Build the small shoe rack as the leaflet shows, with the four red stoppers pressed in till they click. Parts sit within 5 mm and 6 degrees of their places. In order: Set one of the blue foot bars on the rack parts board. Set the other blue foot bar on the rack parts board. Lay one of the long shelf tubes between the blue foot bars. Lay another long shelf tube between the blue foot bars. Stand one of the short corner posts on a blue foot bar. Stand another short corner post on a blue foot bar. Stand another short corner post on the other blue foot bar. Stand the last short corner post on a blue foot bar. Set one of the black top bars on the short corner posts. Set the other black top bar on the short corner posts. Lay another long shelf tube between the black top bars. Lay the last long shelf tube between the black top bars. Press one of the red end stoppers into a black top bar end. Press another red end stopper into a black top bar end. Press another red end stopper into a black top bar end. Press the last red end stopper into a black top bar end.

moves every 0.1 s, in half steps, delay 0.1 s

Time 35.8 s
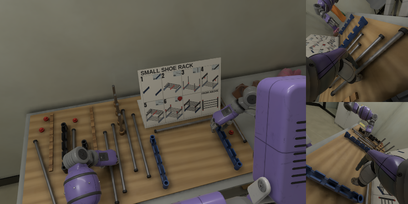C550 R581717391500600500403500474016t515525624i515568626m506543574r490541566e668677365 L458737356493597525404500472009t515470624i516435625m506457574r490460566e468698276

Lt500496500i500504500
Li500505500
Lt499496500i500505500
Lt500496500i501505500
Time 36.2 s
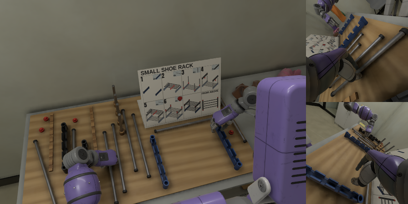C550 R581717391500600500403500474016t515525624i515568626m506543574r490541566e668677365 L458737356493597525404500472003t515466624i516440626m506457574r490460566e468698276

Lt500497499i501504499r500500499
Lt501491497i502511496m500500497r500500497
Lt502484494i503516493
Lm500500497r500500497
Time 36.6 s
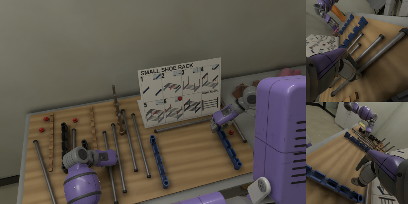C550 R581717391500600500403500474016t515525624i515568626m506543574r490541566e668677365 L458737356493597525404500472001t515465624i516442625m506457573r490460564e468698276

Lt501483494i502516494m500500497r500500497
L500494500m500500497r500500497
L500486500t502483494m500500497r500500497
L500466500500504500500m500500497r500499497
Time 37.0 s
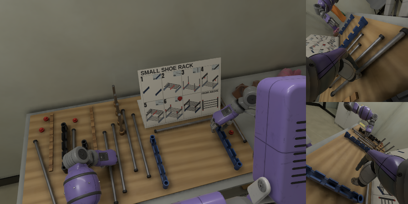C550 R581717391500600500403500474016t515525624i515568626m506543574r490541566e668677365 L458736356493597525404500472000t515464624i516442625m507456569r490460561e468698276

L500446500497508499500
L498420501496516500500m500500497r500499498
L498398501496524500500
L500382500496530500500m500500497r500499498e471430539
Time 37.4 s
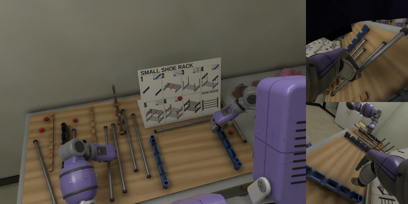C550 R581717391500600500403500474016t515525624i515568626m506543574r490541566e668677365 L458723356494597524402499480000t515464624i516442625m507456566r490459558e465693278

L500378500496532500500e468410538
L498374501496534500500e475408546
L498378501496532500500m500499499r500499499e486418549
L505396502496528500500e490422540
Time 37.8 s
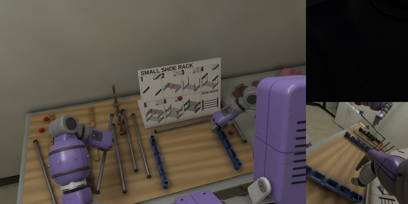C550 R581717391500600500403500474016t515525624i515568626m506543574r490541566e668676365 L458697356500598521400499504000t515464624i516442625m507456563r490458556e459677287

L510418501498526501500e492420523
L516432500498524501500e495420512
L540444498499526498500e498436508
L572458499499530498500e500460509
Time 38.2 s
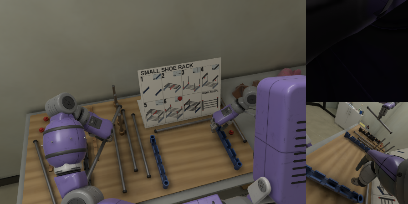C550 R581717391500600500403500474016t515525624i515568626m506543574r490541566e668676365 L461680356503598519403498523001t515464624i516442625m507455563r490457555e458660293

L600480499497534499500e503484510
L618496499497536499500
L620518498499534498500
L618534499499534498500
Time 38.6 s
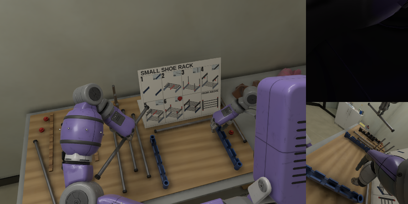C550 R581717391500600500403500474016t515525624i515568626m506543574r490541566e668676365 L483677356508598516411499546001t515464624i516442625m507455563r490457555e458655295

L615550498500536496500
L611562498500536496500e512528534
L605568499500534496500e516526541
L605570499500534496500e523532549
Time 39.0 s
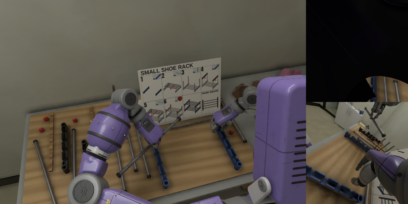C550 R581717391500600500403500474016t515525624i515568626m506543574r490541566e668676365 L504686355512598514424500565001t515464624i516442625m507455563r490457555e460660302

L606570498503534496500e528536555
L608568497503534496500e536538560
L605568496503532496500e541538562
L608568497503534494500
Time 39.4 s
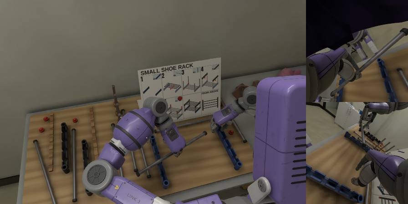C550 R581717391500600500403500474016t515525624i515568626m506543574r490541566e668677365 L529702354518598510445501583001t515464624i516442625m507455563r490457555e466667314

L606570498503534494500
L599566498504532495500
L583564497504526495500
L565560498503520496500
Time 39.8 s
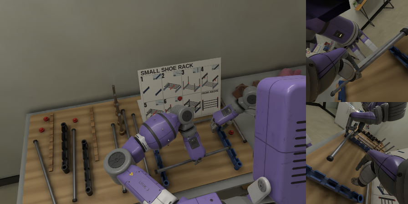C550 R581717391500600500403500474016t515525624i515568626m506543574r490541566e668677365 L551717354523597507467501594001t515464624i516442625m507455563r490457555e479676328

L538544499503512498500e530518520
L518528499502506499500
hold
L500504500
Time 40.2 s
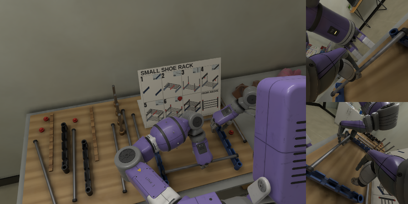C550 R581717391500600500403500474016t515525624i515568626m506543574r490541566e668677365 L558725353525597506474500597001t515464624i516442625m507455563r490457555e486681332

hold
hold
Lt503483494r500502501
hold
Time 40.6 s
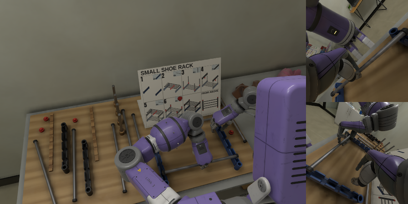C550 R581717391500600500403500474016t515525624i515568626m506543574r490541566e668677365 L558725354525597507474500597001t515464624i516442625m507455563r490457555e486681332

hold
Lr500502501
hold
Lr500502501
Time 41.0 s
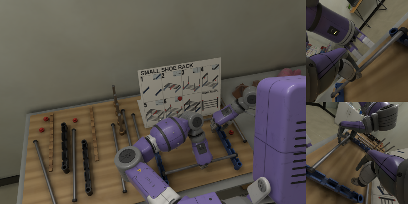C550 R581717391500600500403500474016t515525624i515568626m506543574r490541566e668677365 L558725354525597507474500597001t516464624i516442625m507455563r490460557e486681332

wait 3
L500502500502502499500
L500508500
L500516500
L500520500499502498500
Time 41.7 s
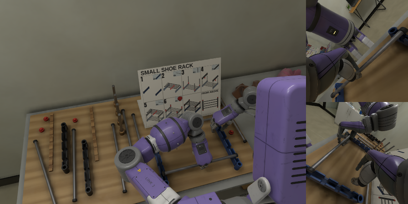C550 R581717391500600500403500474016t515525624i515568626m506543574r490541566e668677365 L558726354525596507475500597001t516464624i516442625m507455563r490461558e486682332

L500522500
L500522500500500500500
L500518500
L500512500
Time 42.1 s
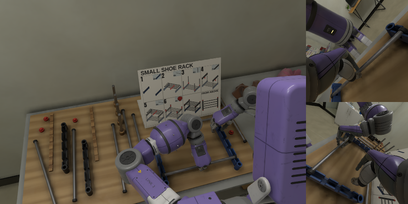C550 R581717391500600500403500474016t515525624i515568626m506543574r490541566e668677365 L558731354526596506476500597001t516464624i516442625m507455563r490461558e486684331

L500506500
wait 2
Lt502487496i502512496r500501501
Lt501496499i501504499r500501500
Lt500501500i500499500r500499500
Lt500501500i500499500r500499499
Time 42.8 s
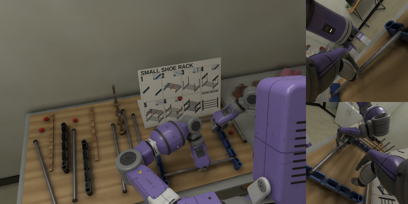C550 R581717391500600500403500474016t515525624i515568626m506543574r490541566e668677365 L558732354526596507475500597001t516465624i516442625m507455563r490462558e486685331

Lt500502500i500498500
Lt500502500i499498500
Lt500505500i499495500m500500502r500500502
Lt499505500i499495500r500500505
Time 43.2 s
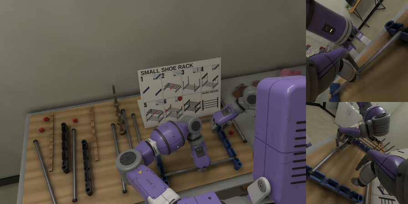C550 R581717391500600500403500474016t515525624i515568626m506543574r490541566e668677365 L558732354526596507475500597006t516468625i515439626m507455563r490461557e486685331

Lm500501507r500500505
Lm500501504r500499505
Lt500501500m500502505r500499504
Lm499501504
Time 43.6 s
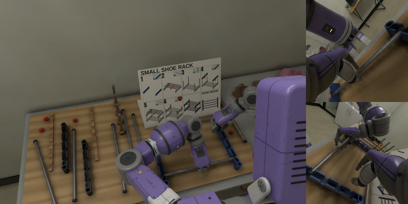C550 R581717391500600500403500474016t515525624i515568626m506543574r490541566e668677365 L558732354526596507475500597012t515472625i515434626m507456568r490461563e486685331

R498500501
R490494508500504500500 L500492500m500500502
R476488515500508500500 L497482502500498500500m500499502
R456476531500514500500 L483466507501490502500
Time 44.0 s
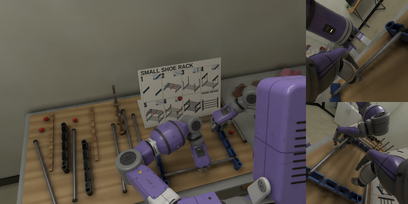C550 R580716392500600500403500476016t515525624i515568626m506543574r490541566e667677366 L558731354526596507475500597012t515472625i515434626m506458572r490460565e486685331

R436466545500520500500 L465454515500478504500
R418456554500526500500 L439448527500462504500m500499501
R410452561500528500500 L416446538501450506500e441456455
R416454558503526501500 L402458543503444505500m500500501e438458443
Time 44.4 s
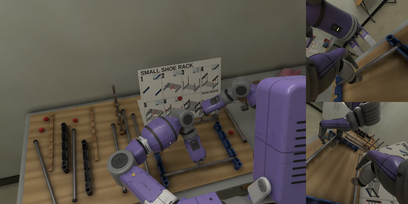C550 R568710401500600499401500489016t515525624i515568626m506543574r490541566e655675372 L551723357522597511460499592012t515472625i515434626m506457573r490460565e480680328

R423458552503524501500 L395466547505438504500
R445472537503518501500 L393482546506438503500
R465482524500512500500 L387492549510438501500
R485492510500506500500 L392500548511440499500
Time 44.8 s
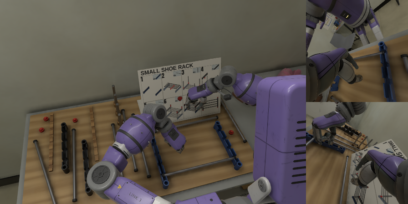C550 R552701412501600500400501506016t515525624i515568626m506543574r490541566e639669378 L526716368511597523422494562012t515472625i515434626m506457574r490460566e468673315

L388502550512438498500
L388504550514438497500e473488444
L387510549516438496500e478490448
L389520548518440495500e484498450
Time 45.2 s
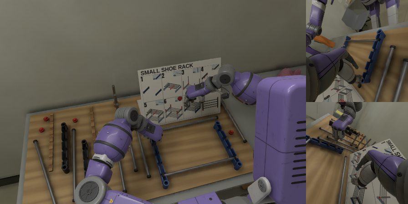C550 R551701412501600499400501508016t515525624i515568626m506543574r490541566e637668378 L502716379500594534402492520012t515472625i515434626m506457574r490460566e462671303

L397530546518444492500
L410540540518452492500
L431542532515462494500
L460534518510478497500
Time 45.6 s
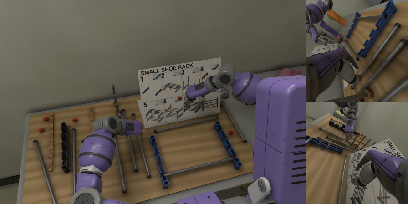C550 R551701412501600500400501508016t515525624i515568626m506543574r490541566e637669378 L481723388490590543402498482012t515472625i515434626m506457574r490460566e460672294

L482524508506490499500
L495512503504496500500
hold
hold
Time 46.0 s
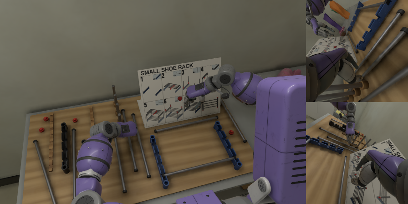C550 R551701412501600500400501508016t515525624i515568626m506543574r490541566e637669378 L477727390488588546403500474012t515472625i515434626m506457574r490460566e460674293

L503502501
hold
L502508499
L502516499
L503528501
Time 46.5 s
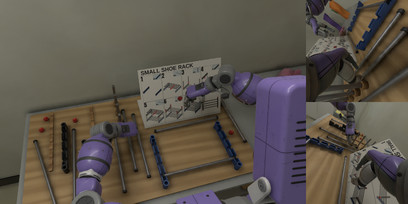C550 R551701412501600500400501508016t515525624i515568626m506543574r490541566e637669378 L477727390488588546403500474012t515472625i515434626m506457574r490460566e460675293

L503536501
L503538501
L500530500
L500522500498500501500
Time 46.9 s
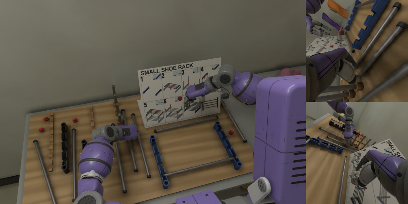C550 R551701412501600500400501508016t515525624i515568626m506543574r490541566e637669378 L478734390488588546403500474012t515472625i515434626m506457574r490460566e461678293

L500514500
hold
hold
hold
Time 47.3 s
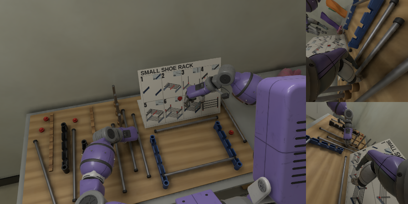C550 R551701412501600500400501508016t515525624i515568626m506543574r490541566e637669378 L478737390488588545403500474012t515472625i515434626m506457574r490460566e461679294

Lt500495500i501506500
hold
Lt500494500i501507500
Lt500495500i501508499
Lt500495500i501508499
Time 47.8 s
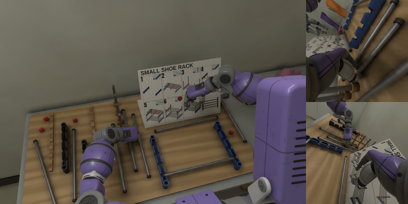C550 R551701412500600500400501508016t515525624i515568626m506543574r490541566e637669378 L478737390488588545403500474005t515467625i515438626m506457574r490460566e461679294

Lt500495500i501508500
Lt500496498i501507498
Lt501489496i502512495m500500497r500499498
Lt502483493i504518492r500500497
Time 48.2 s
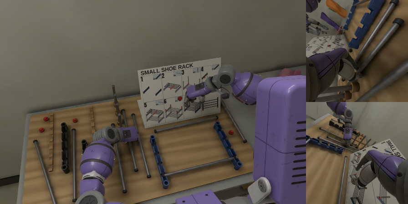C550 R551701412500600500400501508016t515525624i515568626m506543574r490541566e637669378 L478737390488588545403500474001t515465625i516441627m506457574r490460565e461679294

Lm500500497r500500497
L499500498t502483494i503519492m500500497r500500497
L499496498m500500497r500500497
L499478498m500500497r500500497
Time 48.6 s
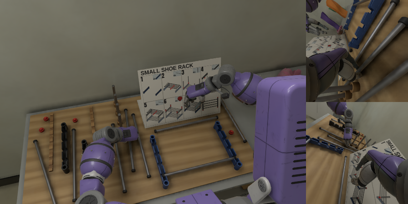C550 R551701412501600500400501508016t515525624i515568626m506543574r490541566e637669378 L478737390488588545403500474000t515464624i518442626m506457570r490460561e461679294

L500452500t502489496i501513495m500500497r500499497e492474498
L500424500t501493498i500509497m500500497r500499497
L500400500m500500497
L504392495499504498500t501491498i501508498m500500497r500499499
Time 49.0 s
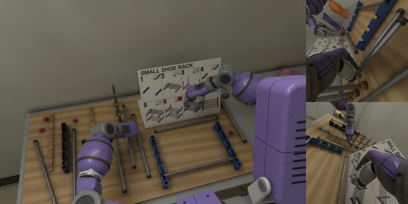C550 R551701412501600500400501508016t515525624i515568626m506543574r490541566e637668378 L478725390487588545403499474001t515465624i516442626m506456566r490459557e460674293

L510392485497508499500t501490497i501509497m500499498
L525416463496516500500r500498499
L542444436492524502500t501489496i502511496m500499499
R500500500 L558474415489534501500t501487496i502513496e490476462
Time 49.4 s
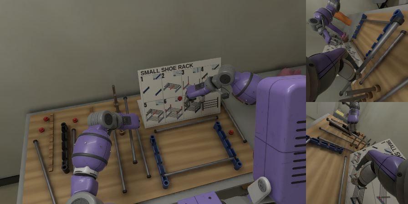C550 R551701413501600500400501508016t515525624i515568626m506543574r490541566e637668378 L481705385491589544402499483001t515465624i516442626m507455564r490457556e458668291

L569492402489540501500t502485495i503514495
L574498395488544500500t502484495i503516494
L575502397488544500500t502482494i503518493
L577502396490546499500
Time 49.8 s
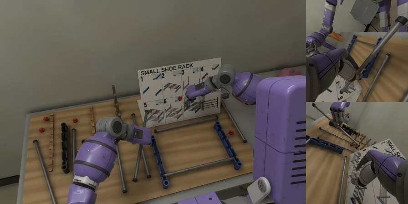C550 R551701413500600500400501508016t515525624i515568626m506543574r490541566e637669378 L496703364501592539401497511001t515464624i517442626m507455563r490457556e456664282

L575502401492546498500
L569500427494546497500
L566502470495546496500
L558502527495546496500e512530596
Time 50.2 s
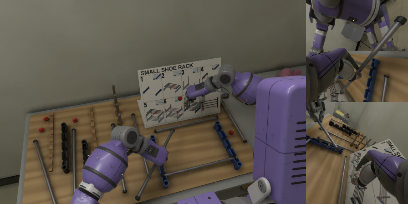C550 R551701412500600500400501508016t515525624i515568626m506543574r490541566e637669378 L512703346513594532409498542001t515464624i517442626m507455563r490457556e456663277

L553502578497546495500t502485495i502515494e528534642
L549504605499546494500t502490497i501510497m500500499e547532655
L552508606502544495500t502491497i501509497e562524649
L561516585504544495500t501489496i501511496
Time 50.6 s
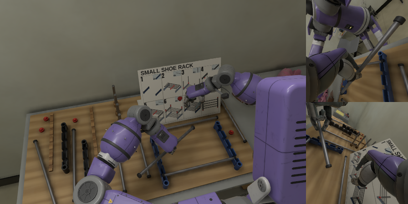C550 R551701413501600500400501508016t515525624i515568626m506543574r490541566e637669378 L523704362527593524429503570001t516465624i516442626m507455563r490457556e462669303

L575532552506544494500t501488496i501513495
L588550515507544492500t501486495i502515494
L595562486507542492500t502484494i503516494
L591566475509538491500t501485495i502514495
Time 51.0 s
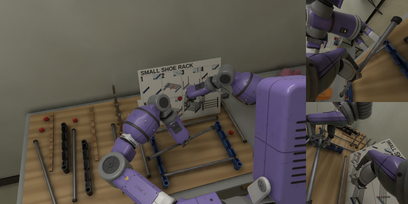C550 R551701413501600500400501508016t515525624i515568626m506543574r490541566e637669378 L540712370538591516455503589001t516465624i516443626m507455562r490457556e475675324

L574562477508528493500t501487496i502512496e533532518
L550552484506520494500t501486495i502514495
L525538491t502484495i503516494
L509522495502504499500t501486496i502514495
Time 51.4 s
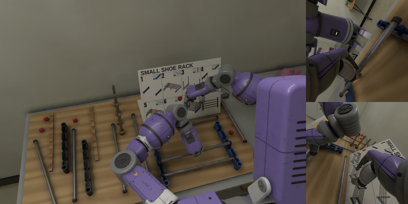C550 R551701413501600500400501508016t515525624i515568626m506543574r490541566e637668378 L554724366545588512474500596001t516465624i516442626m507455562r490457556e483683329

Lt501491497i502509497
L500500500500500500500t500492498
Li501509497m500500501
hold
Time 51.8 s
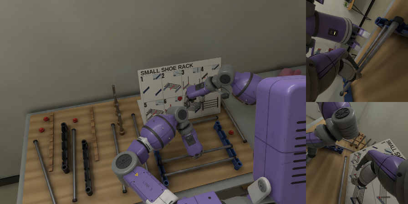C550 R551701413501600500400501508016t515525624i515568626m506543574r490541566e637669378 L555725365545588512474500597001t516465624i516442626m507455562r490457556e484684329

Lt501491497i501508497r500502500
hold
hold
Lr500502501
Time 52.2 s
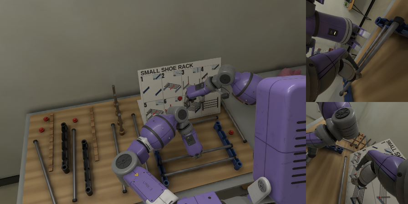C550 R551701413501600500400501508016t515525624i515568626m506543574r490541566e637669378 L555725365545588512474500597001t516465624i516442626m507455563r490458556e484684329

hold
Lr500502501
hold
hold
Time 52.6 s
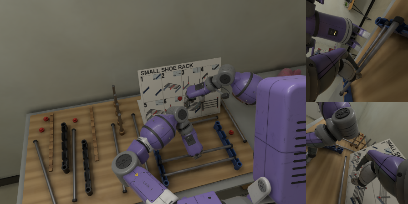C550 R551701413501600500400501508016t515525624i515568626m506543574r490541566e637669378 L555725365545588512474500597001t516465624i516442626m507455563r490460557e484684329

hold
hold
L500504500501500497500
L500510500
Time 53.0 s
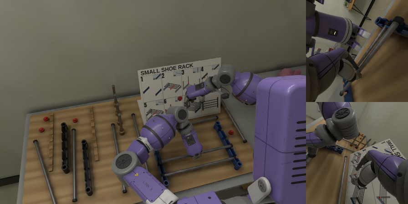C550 R551701413501600500400501508016t515525624i515568626m506543574r490541566e637669378 L555725365545588512474500597001t516465624i516442626m507455563r490461557e484684329

L500516500501500497500
L500520500501500497500
L500524500
L500524500
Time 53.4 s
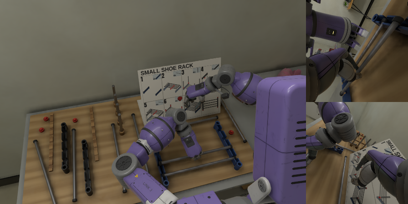C550 R551701413501600500400501508016t515525624i515568626m506543574r490541566e637669378 L555729366547587513474500597001t516465624i516442626m507455563r490461557e484686328

L500520500
L500512500
hold
hold
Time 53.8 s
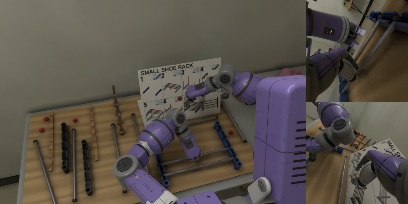C550 R551701413501600500400501508016t515525624i515568626m506543574r490541566e637669378 L555733366547587513474500597001t516465624i516442626m507455563r490461557e485688328

L500500500
hold
Lt501494498i501506498r500501501
Lt500498499i500502499
Lt500501500i500499500r500499500
Lt500501500i500499500r500499499
Lt500502500i500498500
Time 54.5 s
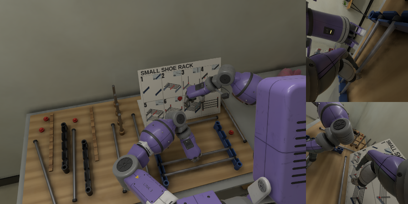C550 R551701413501600500400501508016t515525624i515568626m506543574r490541566e637669378 L555733366547587513474500597003t516466624i516440626m507455563r490461558e485688328

Lt500502500i500498500
Lt500505500i499494500m500500502r500500501
Lt500505500m500499504r500500505
Lm500501506r500500507
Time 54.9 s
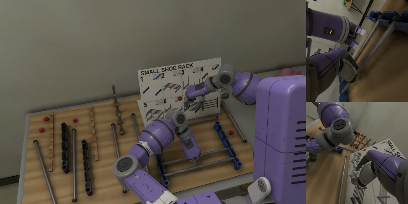C550 R551701413501600500400501508016t515525624i515568626m506543574r490541566e637669378 L555733366547587513474500597009t515470624i515436626m507455564r490461558e485688328

Lm500500504
Lm500502505r500499504
L500494500
L498484501498498501500m499501504
